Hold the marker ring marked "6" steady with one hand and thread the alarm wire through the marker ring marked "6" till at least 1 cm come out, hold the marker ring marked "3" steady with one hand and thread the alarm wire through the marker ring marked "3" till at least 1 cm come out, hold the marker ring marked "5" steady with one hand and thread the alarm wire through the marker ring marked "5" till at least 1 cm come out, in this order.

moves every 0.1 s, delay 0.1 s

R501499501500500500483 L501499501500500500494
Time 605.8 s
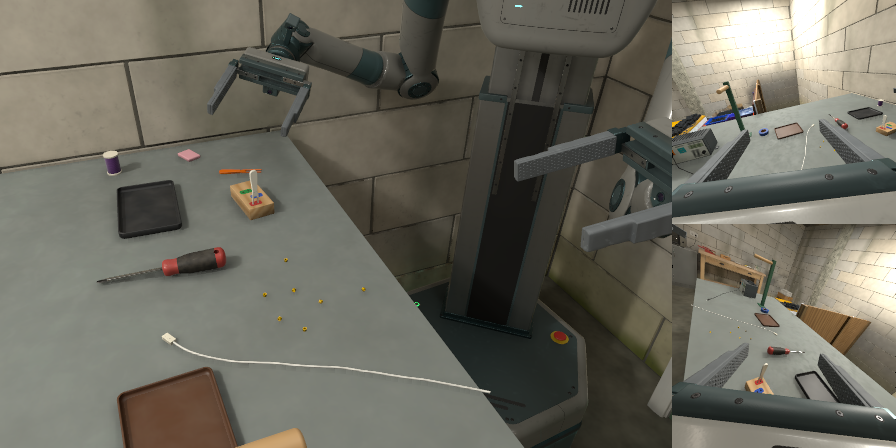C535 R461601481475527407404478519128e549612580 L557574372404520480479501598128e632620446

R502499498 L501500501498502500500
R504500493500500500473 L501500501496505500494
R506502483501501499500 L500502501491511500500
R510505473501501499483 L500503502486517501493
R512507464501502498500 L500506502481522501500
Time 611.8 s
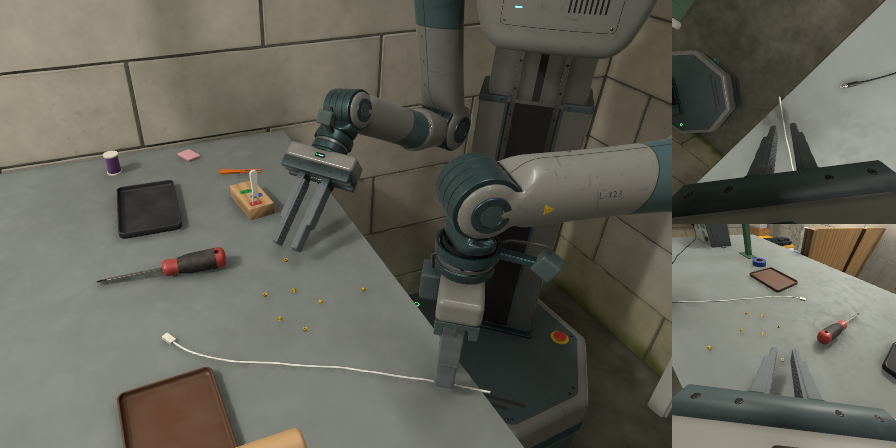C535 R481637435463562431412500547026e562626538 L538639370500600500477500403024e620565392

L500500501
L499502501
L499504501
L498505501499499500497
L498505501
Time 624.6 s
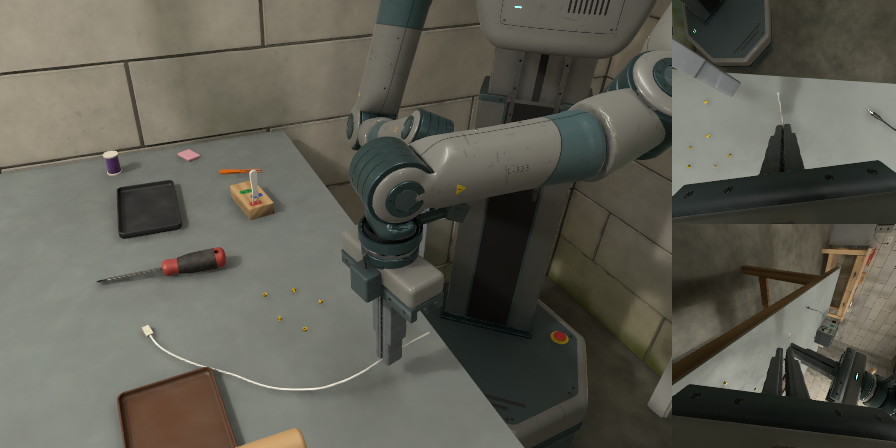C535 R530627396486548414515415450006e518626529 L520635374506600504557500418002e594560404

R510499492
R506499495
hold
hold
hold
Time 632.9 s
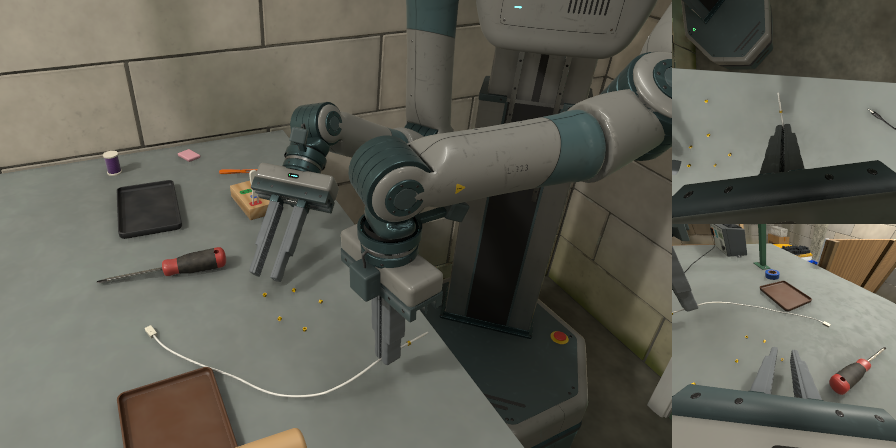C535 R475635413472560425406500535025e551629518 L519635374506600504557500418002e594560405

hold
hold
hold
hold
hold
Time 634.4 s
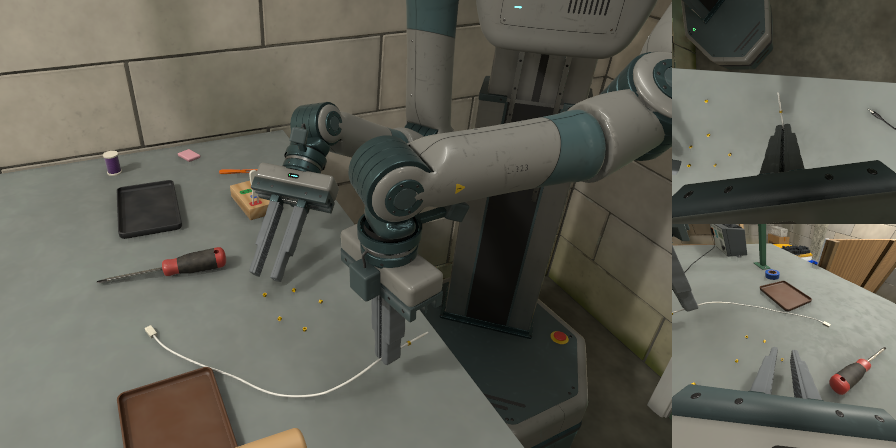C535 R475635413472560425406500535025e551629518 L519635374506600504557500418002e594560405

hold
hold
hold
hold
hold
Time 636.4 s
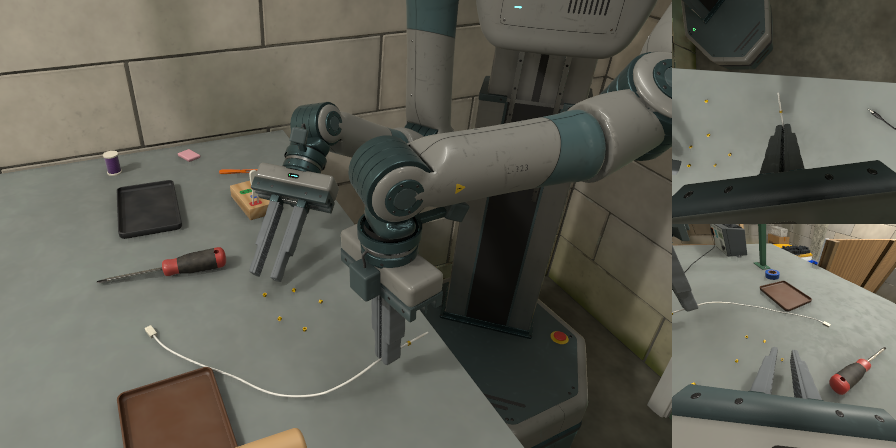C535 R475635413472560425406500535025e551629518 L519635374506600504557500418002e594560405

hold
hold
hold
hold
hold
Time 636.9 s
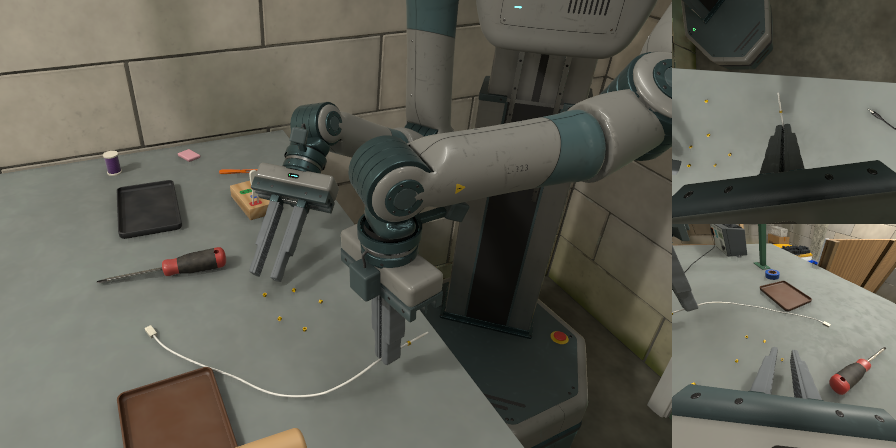C535 R475635413472560425406500535025e551629518 L519635374506600504557500418002e594560405

R501501500500500500497
R501503498
R500507496500500500497
R499509495
R499511494
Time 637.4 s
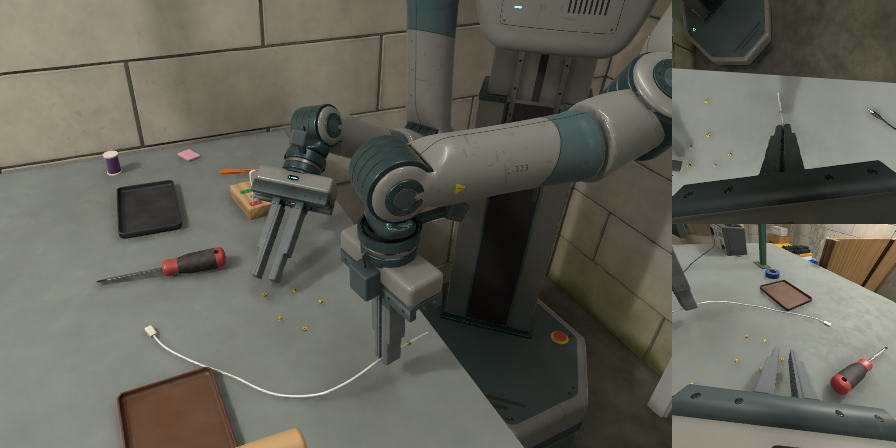C535 R475637413472560425406500535018e551629517 L519635374506600504557500418002e594560405

R499510494
R500508495
R500505497
R500503498500501501497
hold
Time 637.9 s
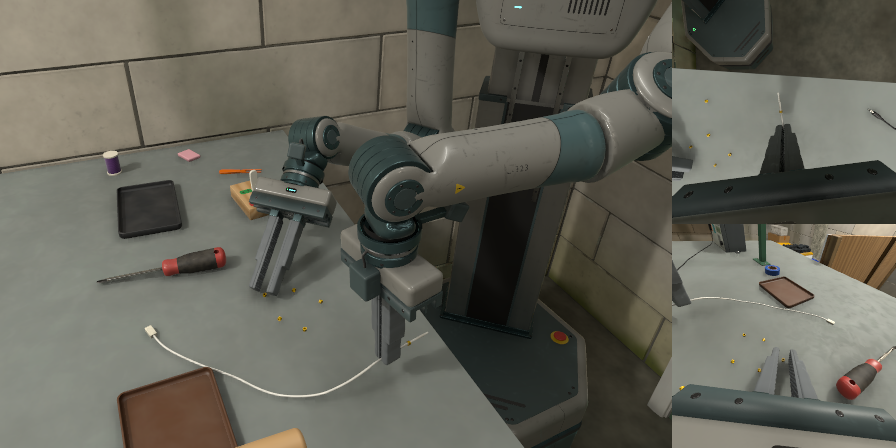C535 R474641410472560425406500535017e551629516 L519635374506600504557500418002e594560405

R501500500
R501499500500500500500
hold
hold
hold
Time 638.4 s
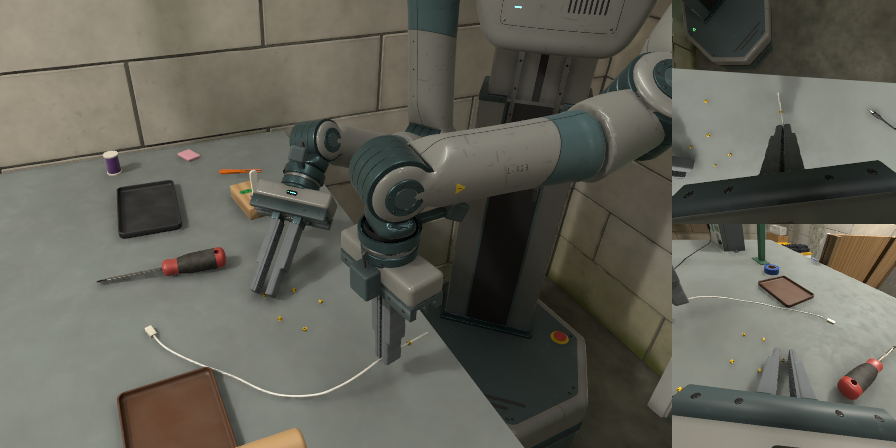C535 R474641410472560425406500535015e551629516 L519635374506600504557500418002e594560405

hold
hold
hold
hold
hold
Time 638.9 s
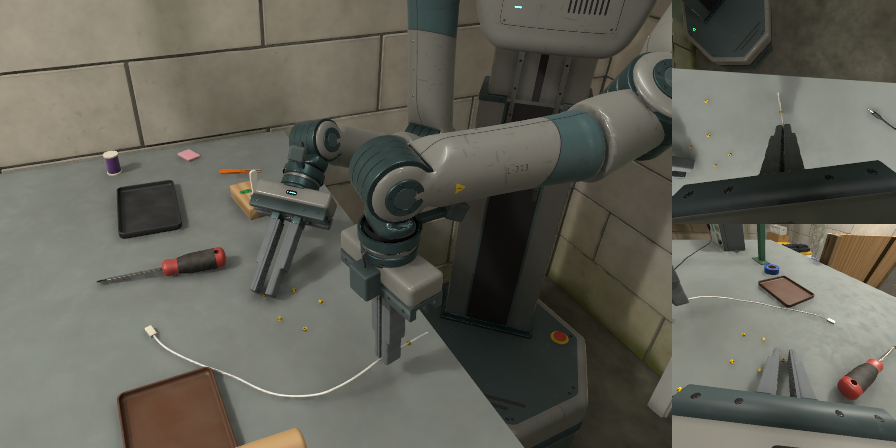C535 R474641410472560425406500535015e551629516 L519635374506600504557500418002e594560405

hold
hold
hold
hold
hold
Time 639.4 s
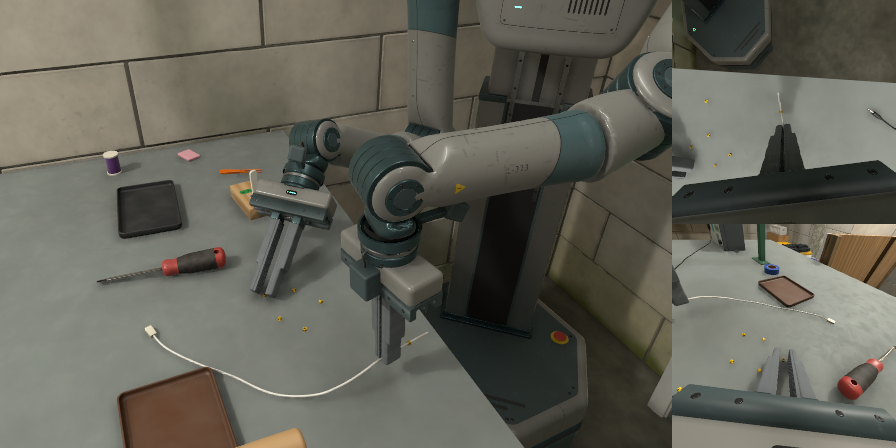C535 R474641410472560425406500535015e551629516 L519635374506600504557500418002e594560405

R501499500500500500497
hold
R501499501500500500497
hold
R501499501500500500497
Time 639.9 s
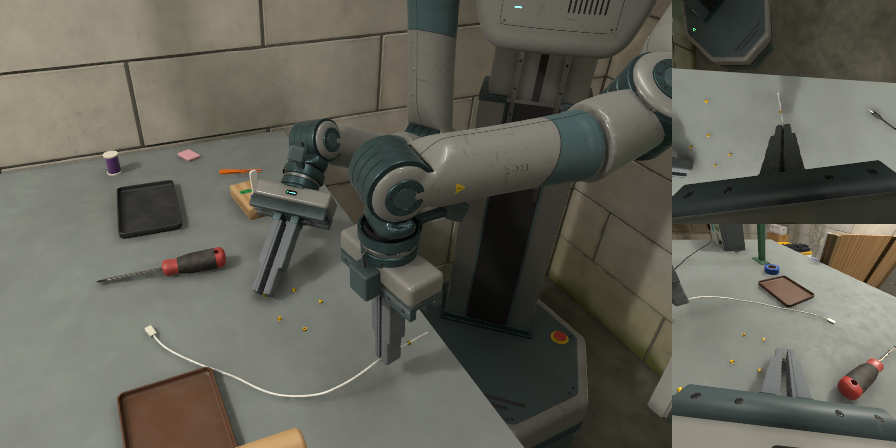C535 R474641410472560425406500535009e551629516 L519635374506600504557500418002e594560405

hold
hold
R501496502
R503492504500500501500
R507486505500498503507
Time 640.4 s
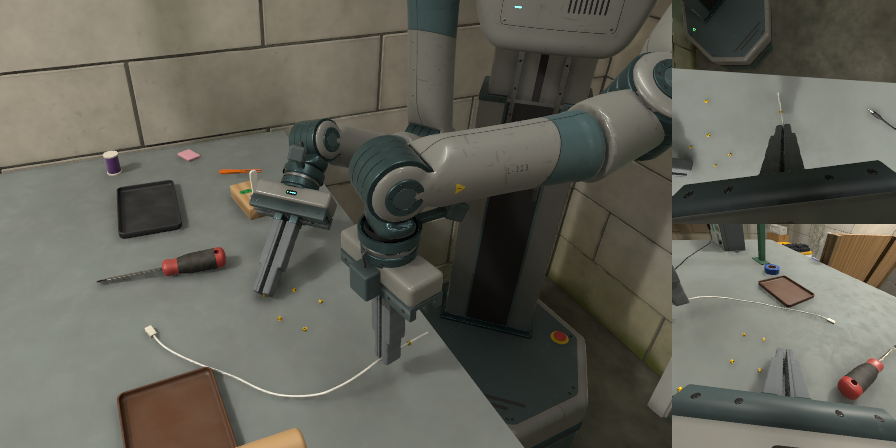C535 R474641410472560425406500535005e551629516 L519635374506600504557500418002e594560405

R513483505501495507500
R520482500503490513500e498501515
R527485496504485519500e496501520
R532488491505482524500e494501523
R536491489506480526500e494500524
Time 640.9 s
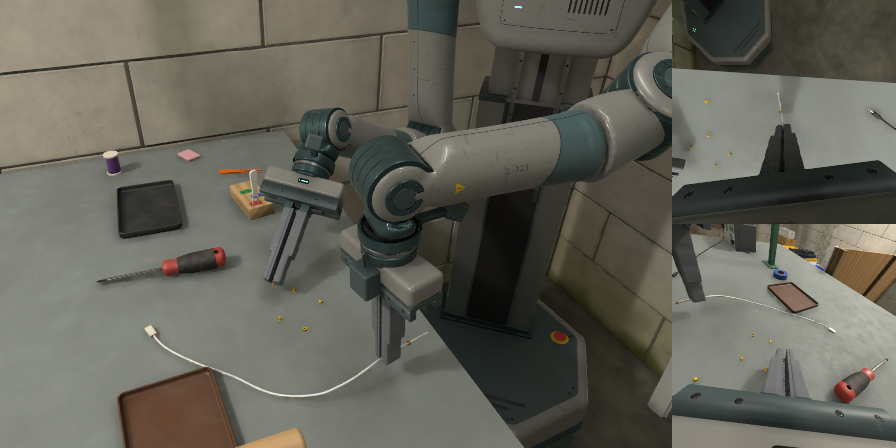C535 R479636411471559424404488527005e552629520 L519635374506600504557500418002e594560405

R537492488506479528500
R538493488506478528500
R538493488506477528500
R538493488506477528500
R537493489506478528500
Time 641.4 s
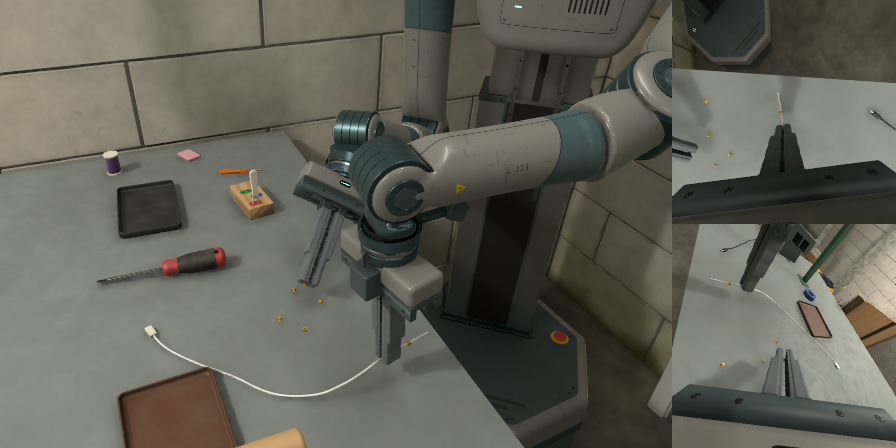C535 R495633406472554421415448495005e548629531 L519635374506600504557500418002e594560405

R537493489506478528500e477500513
R537494489506478528500e474500510
R537494489506478529500e471500507
R536495489506478528500e471499503
R536495489506478528500e470499500
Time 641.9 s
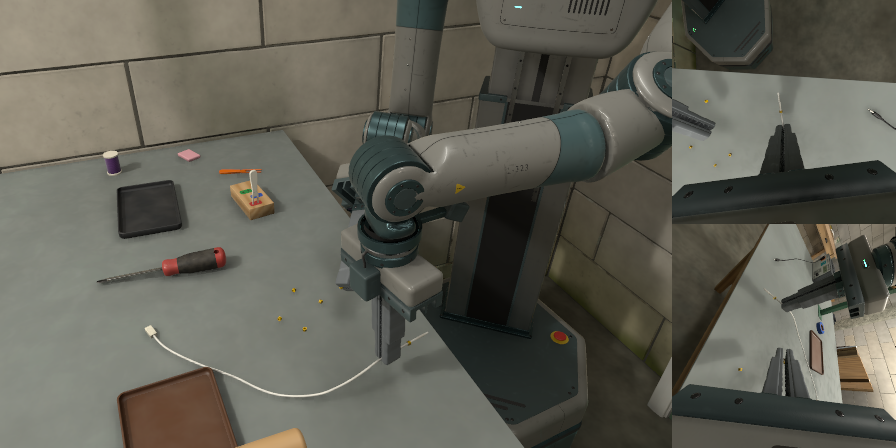C535 R508631402475551417443424470005e541629535 L519635374506600504557500418002e594560405

R535495490507478528500
R535495490507478528500
R534494490507478528500
R534494490506478528500
R532495490506479527500e467496483
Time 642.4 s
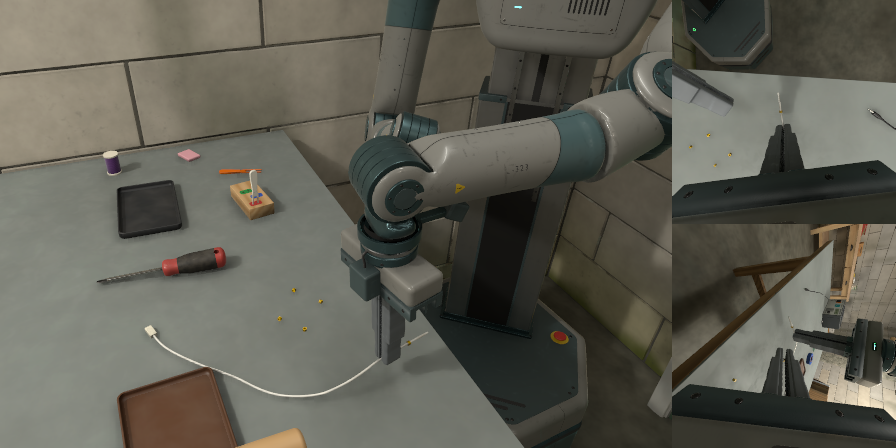C535 R523629397481549415493413451005e528628532 L519635374506600504557500418002e594560405

R530496491505480525500
R524497492504484520500
R518498494503489514500
R511499496502494508500
hold
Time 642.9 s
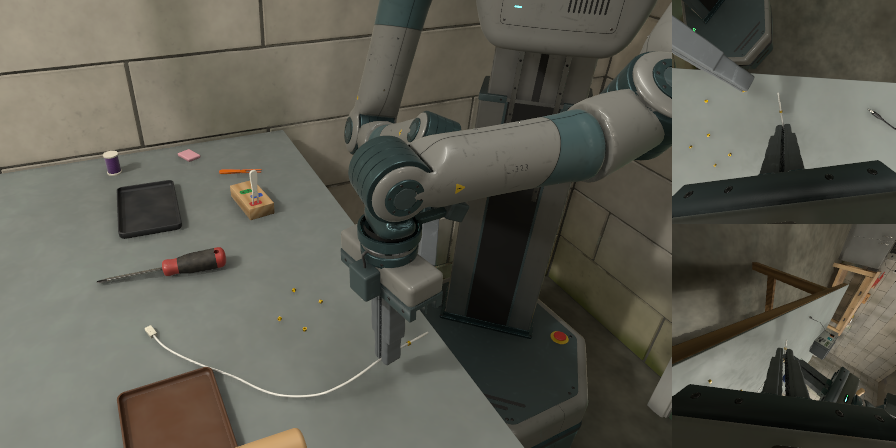C535 R532628394486550414530419449005e520627527 L519635374506600504557500418002e594560405

R503500499
hold
hold
hold
hold
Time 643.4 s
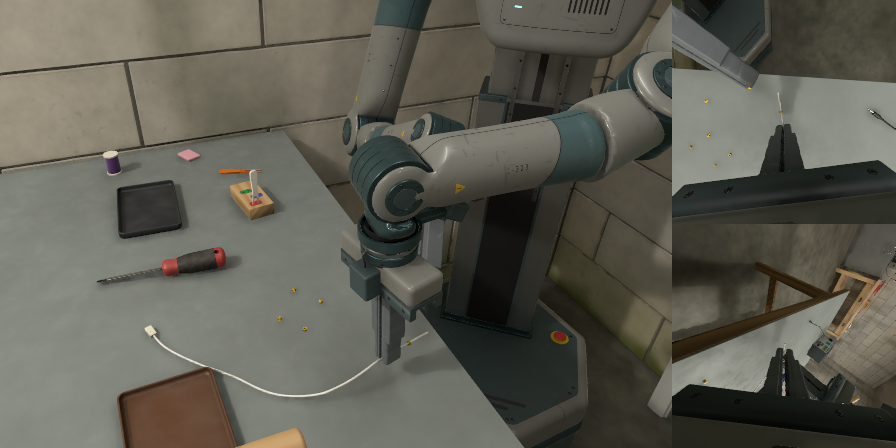C535 R533628393486550414532420448005e520627526 L519635374506600504557500418002e594560405

hold
hold
hold
hold
hold
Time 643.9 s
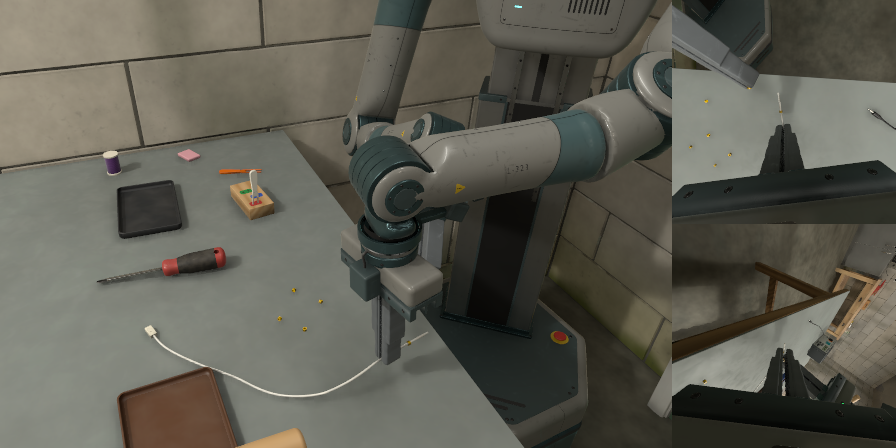C535 R533628393486550414532420449005e520627526 L519635374506600504557500418002e594560405

hold
hold
hold
hold
R503501497
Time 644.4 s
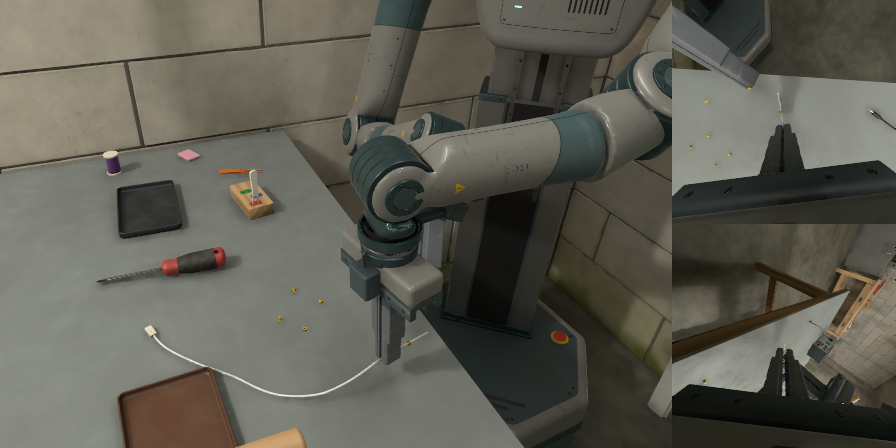C535 R533628393486550414532420449005e520627526 L519635374506600504557500418002e594560405

R505504493
R508509487
R511514483
R511515481
R511514483
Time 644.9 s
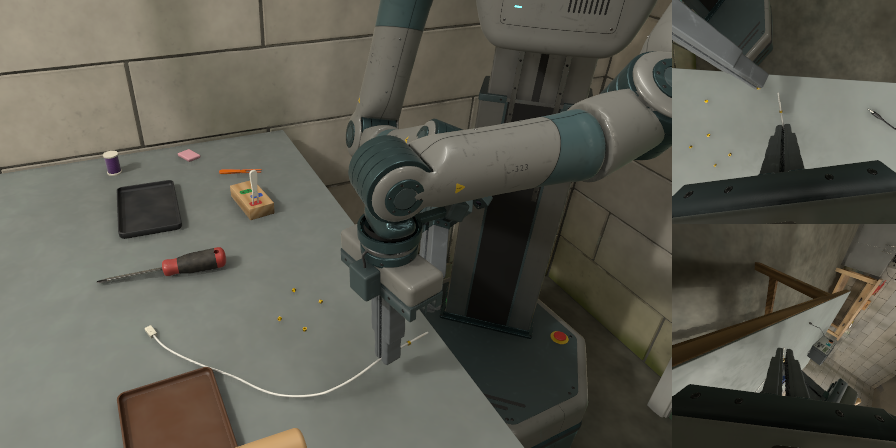C535 R535631389486550414532420448005e523628523 L519635374506600504557500418002e594560405

R507510487
R505506492500499500500
hold
hold
hold
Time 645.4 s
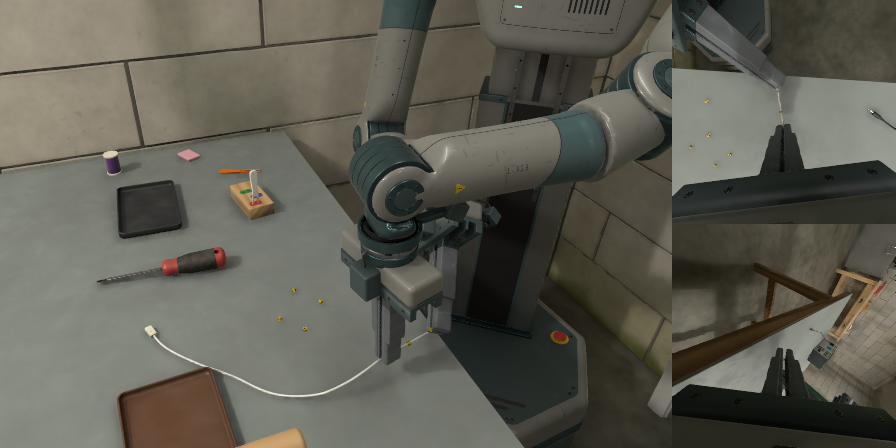C535 R538635385487550414532420449005e525628520 L519635374506600504557500418002e594560405

hold
R501499500
hold
hold
hold
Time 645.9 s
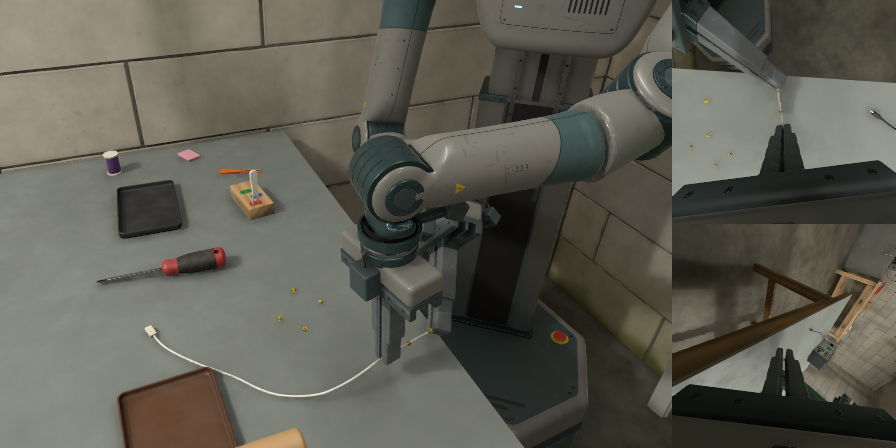C535 R538635385487550414532420449005e525628520 L519635374506600504557500418002e594560405

hold
hold
hold
hold
hold
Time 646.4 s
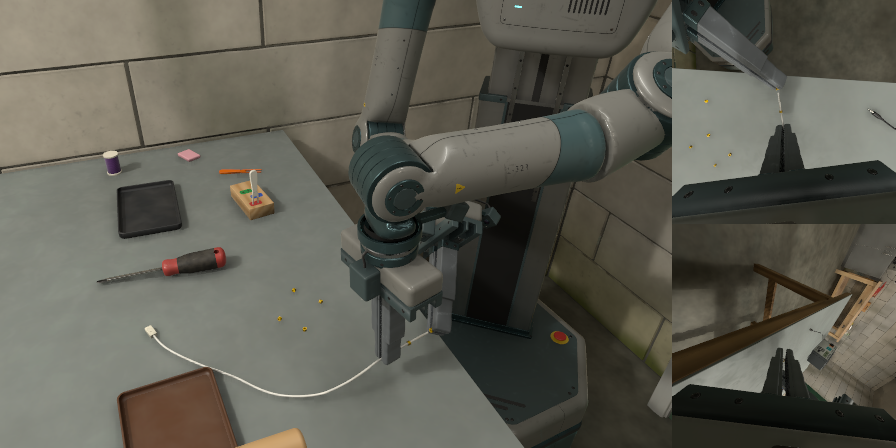C535 R538635384487550414532420449005e525628520 L519635374506600504557500418002e594560405

hold
hold
hold
hold
hold
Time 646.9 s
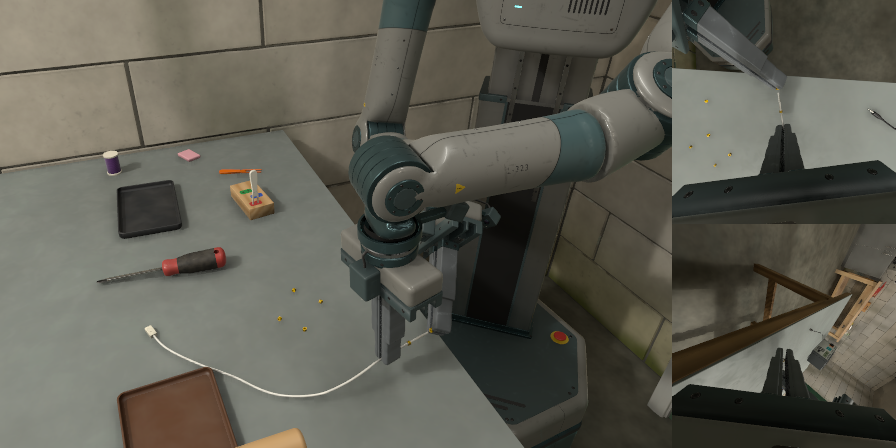C535 R538635384487550414532420449005e525628520 L519635374506600504557500418002e594560405

hold
hold
hold
hold
hold
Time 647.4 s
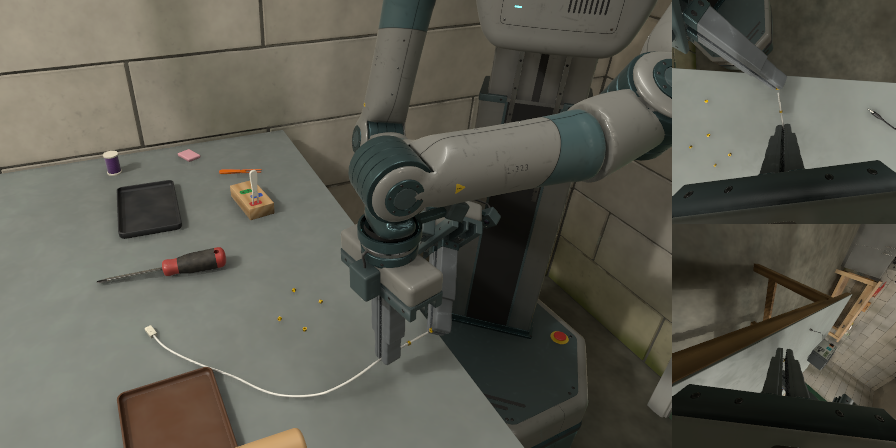C535 R538635385487550414532420449005e525628520 L519635374506600504557500418002e594560405

hold
hold
hold
hold
hold
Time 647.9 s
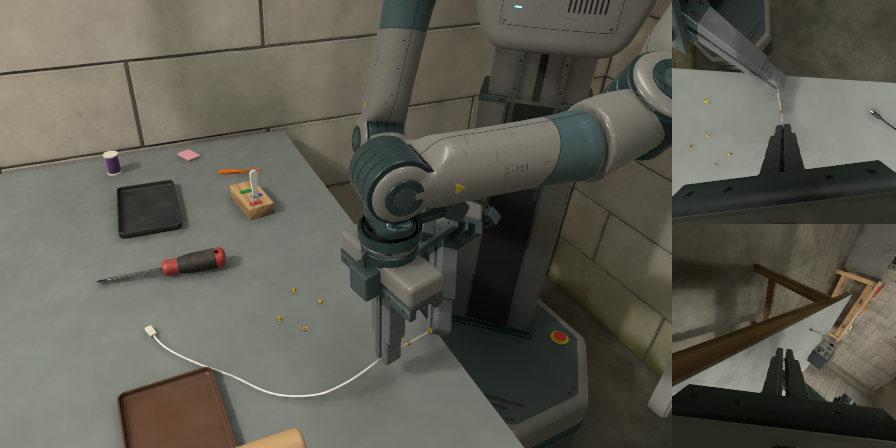C535 R538635385487550414532420449005e525628520 L519635374506600504557500418002e594560405

hold
hold
hold
hold
hold
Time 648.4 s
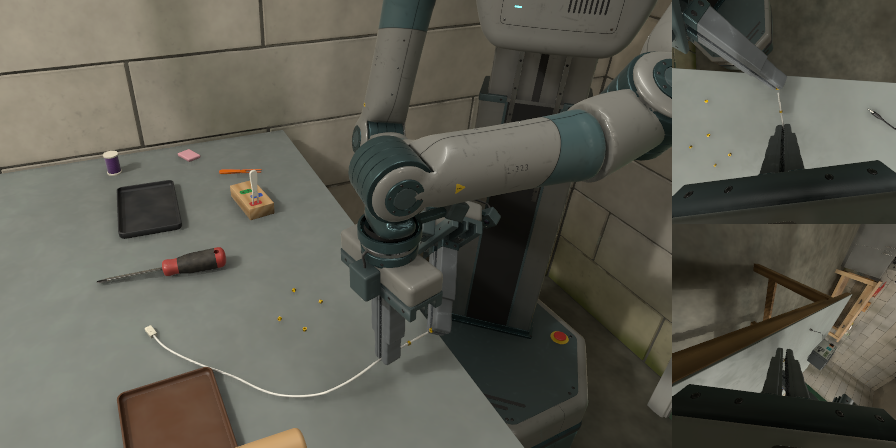C535 R538635385487550414532420449005e525628520 L519635374506600504557500418002e594560405

hold
hold
hold
hold
hold
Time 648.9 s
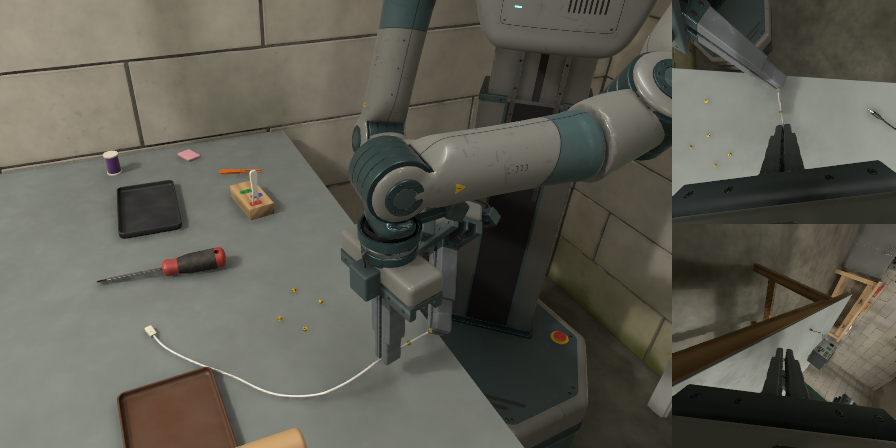C535 R538635385487550414532420449005e525628520 L519635374506600504557500418002e594560405

hold
hold
hold
hold
hold
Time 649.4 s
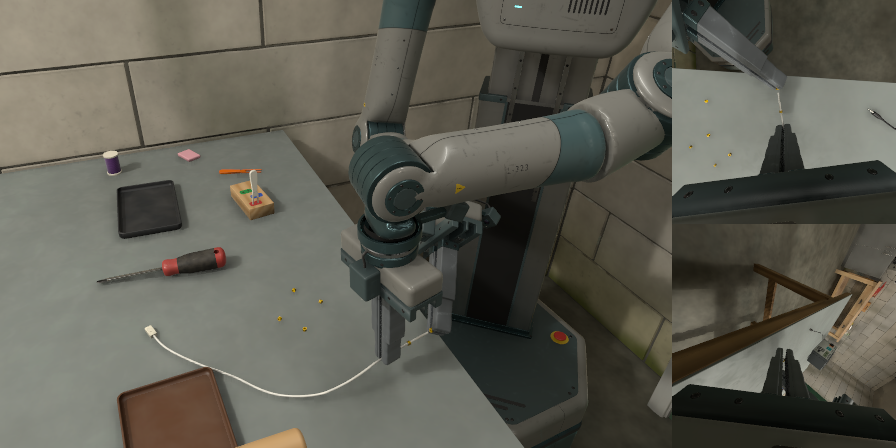C535 R538635385487550414532420449005e525628520 L519635374506600504557500418002e594560405

hold
hold
hold
hold
hold
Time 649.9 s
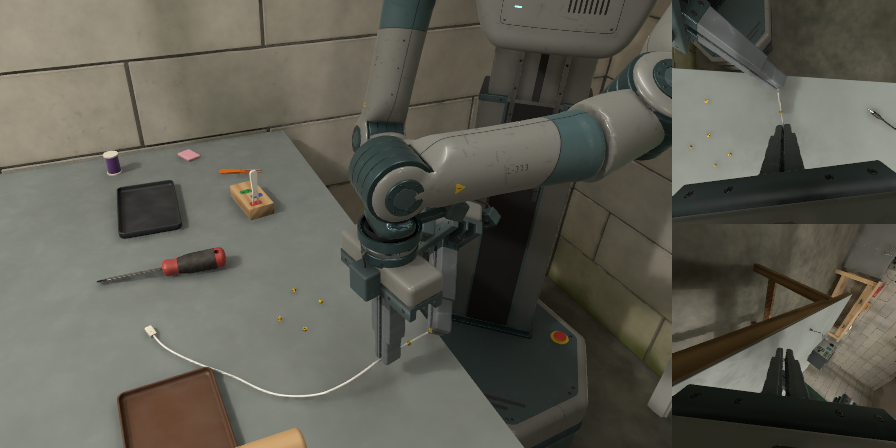C535 R538635385487550414532420449005e525628520 L519635374506600504557500418002e594560405

hold
hold
hold
hold
hold
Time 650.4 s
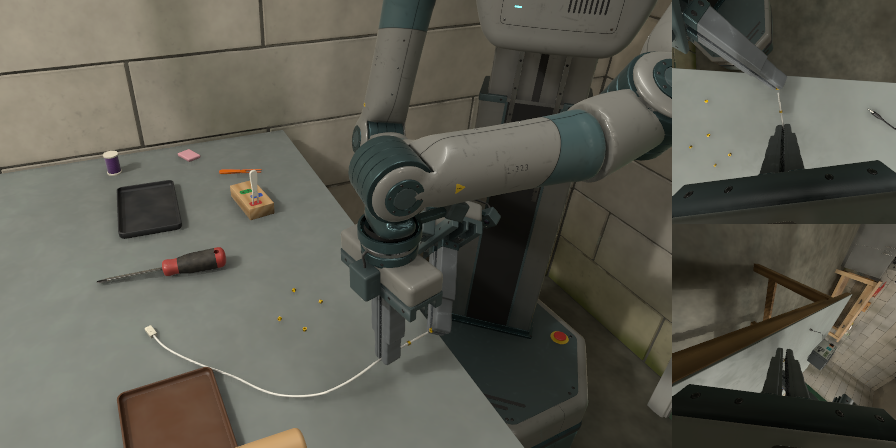C535 R538635385487550414532420449005e525628520 L519635374506600504557500418002e594560405

hold
hold
hold
L502499501
L503498501
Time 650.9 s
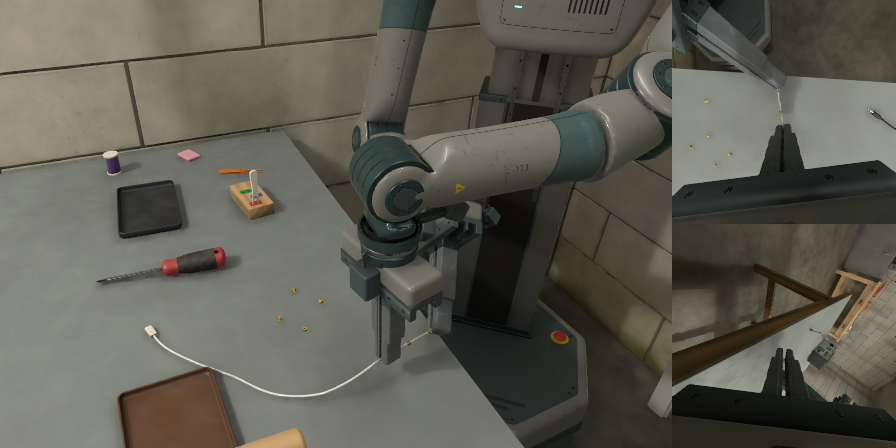C535 R538635385487550414532420449005e525628520 L519635374506600504557500418002e594560405

L504498502
L505498502
L505499503
L506499503
L507498505
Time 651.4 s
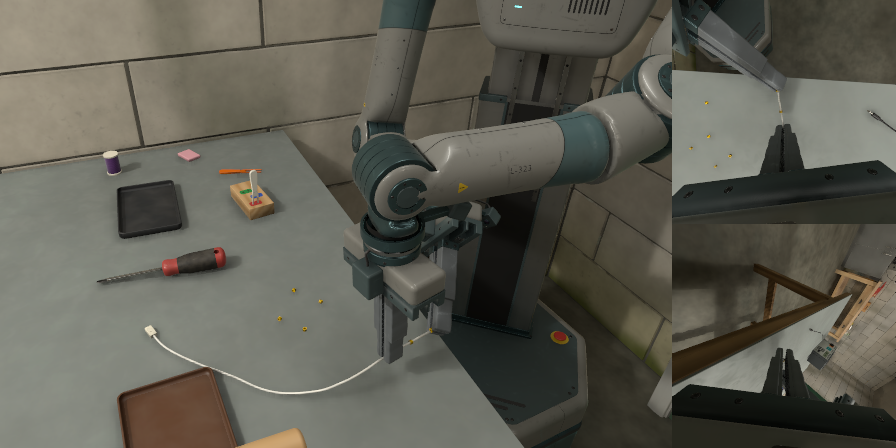C535 R538635385487550414532420449005e525628520 L521635374505600504557500418002e596561404

L509498506
L511498507
L512499507501500500500
L512499508
L511499507
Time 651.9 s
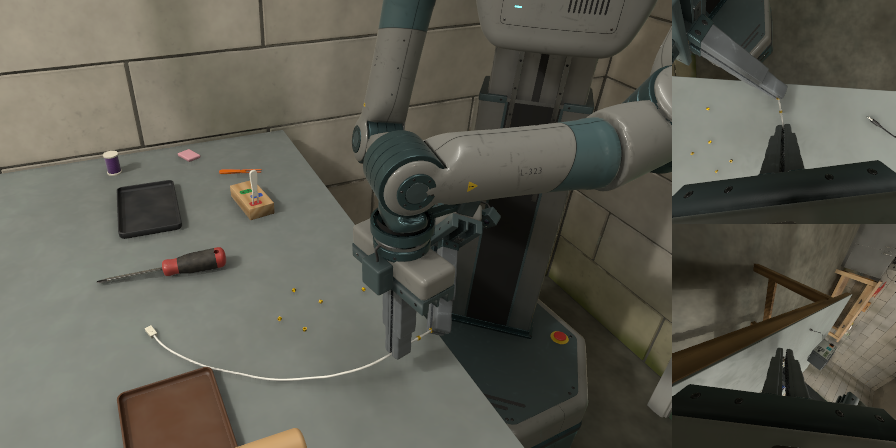C535 R538635385487550414532420449005e525628520 L524635377505600504557500418002e601564401

L509499506
L506498504
hold
L502499502
hold
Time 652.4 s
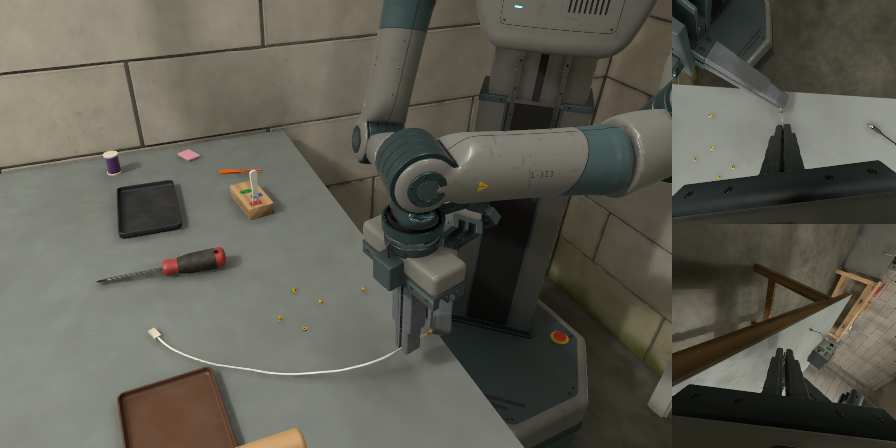C535 R538635385487550414532420449005e525628520 L526635378505600504557501418002e604565400

hold
hold
hold
hold
hold
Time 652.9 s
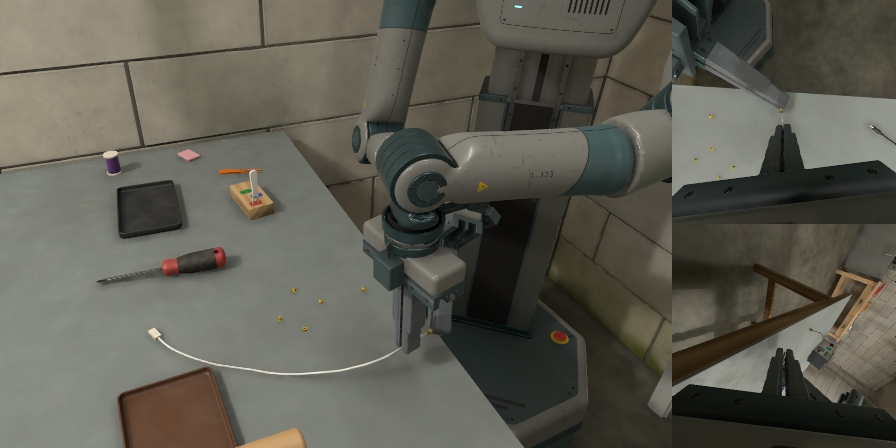C535 R538635384487550414532420449005e525628520 L526635379506600505557501418002e604566400

hold
hold
hold
hold
hold
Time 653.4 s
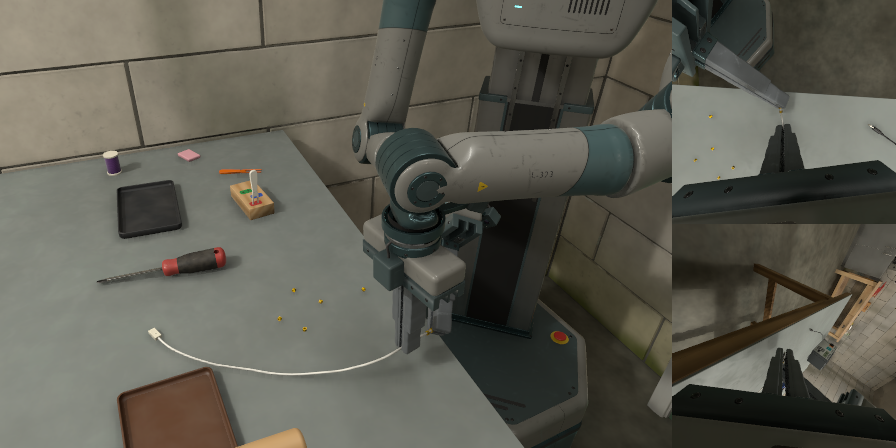C535 R538635384487550414532420449005e525628520 L526635379506600505557501418002e604566400

hold
hold
hold
hold
R501499501500500500513
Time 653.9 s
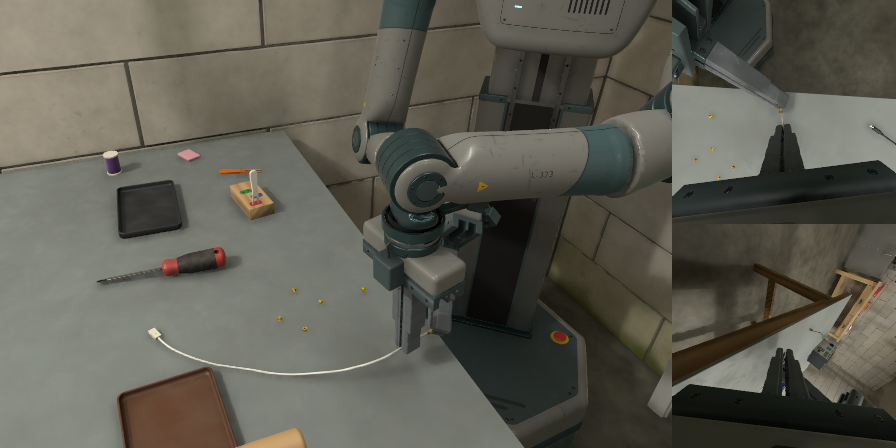C535 R538635384487550414532420449005e525628520 L526635379506600505557501418002e604566400

hold
hold
hold
R501498501
R500496505
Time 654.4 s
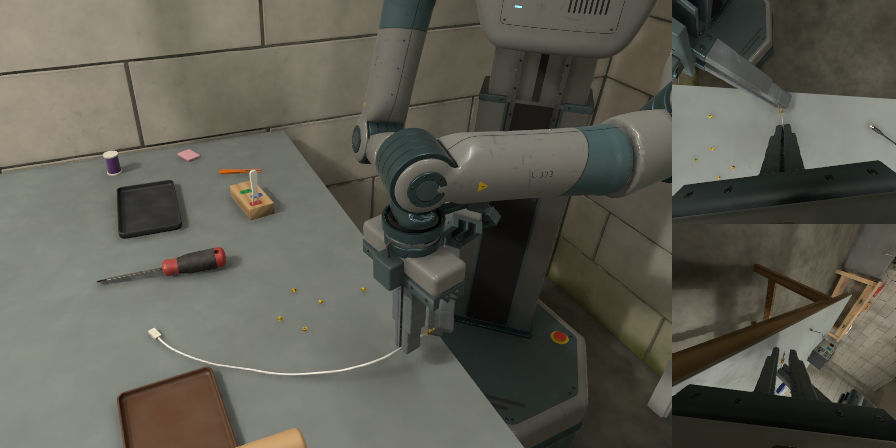C535 R538635385487550414532420449018e525628520 L526635379506600505557501418002e604566400

R498492509e494499503
R494488516500501498500e492499508
R490485519500503495500e492499511
R485487519500507489500e497500511 L500498499
R481490515500510483500 L498498498
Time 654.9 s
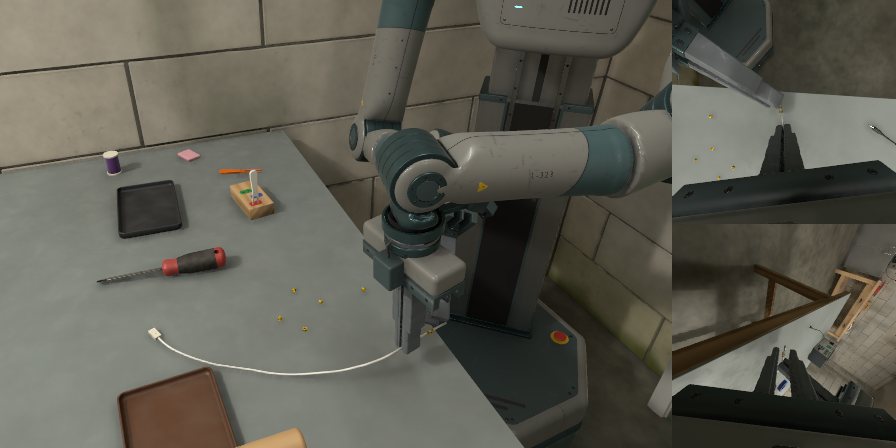C535 R535631389487551415529420448018e523628524 L526635379506600505557501418002e604566400

R478494510500514477500 L495499496
R476497506499516473503 L493499495
R475499505499517471500 L491500494499500500500
R474500505499517470500e512501498 L490499494
R474500505499517470500e510501496 L490499494
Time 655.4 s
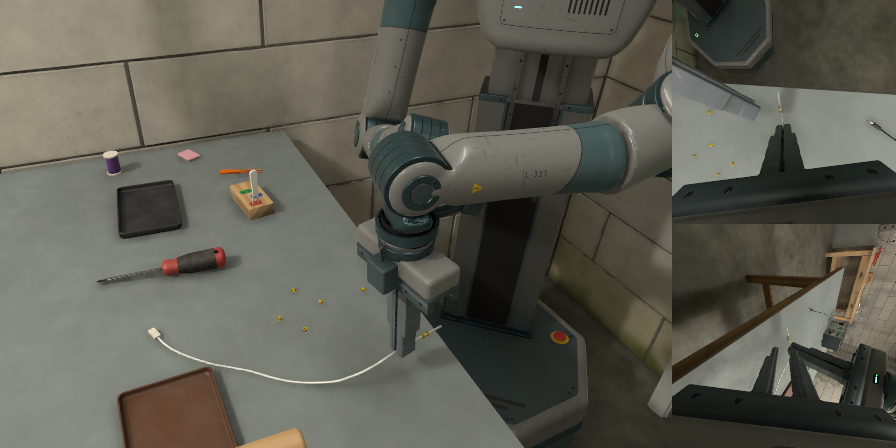C535 R526630393489555417490416446021e527628526 L523635376506600505557501418002e599563402

R473500504500517470500e509501494 L491499494
R473500504500517470500e510501492 L492499495
R473500504500517470500e510501490 L493499495
R473500504499518470500e509501490
R472501505500518470500e509501489
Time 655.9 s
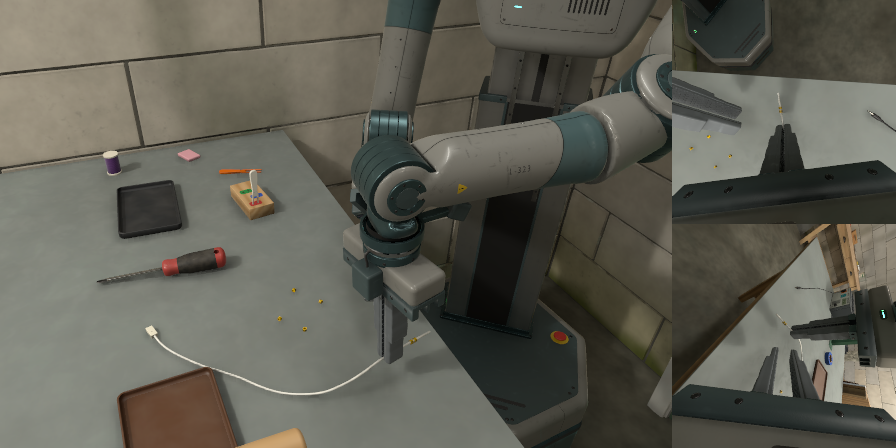C535 R515630394494559419445430454021e531629523 L520635374506600504557500418002e594560405

R472501505500518470500e508501487
R472501505500517470503 L502499502
R472501505499517470500
R471501505499517470500
R471501505499517470500
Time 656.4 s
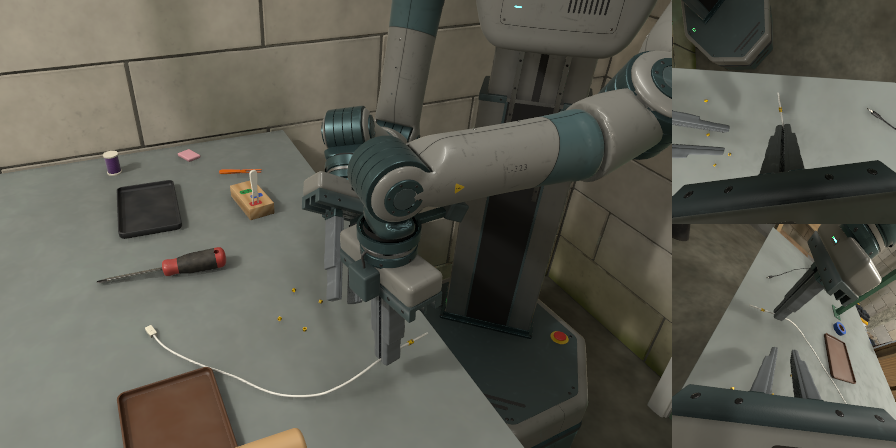C535 R504631395499560420415458469024e533629520 L519635374506600504557500418002e594560405

R472502505500517472500
R475505503500515475500
R481507501500512480500
R487509498500508486500
R493509497
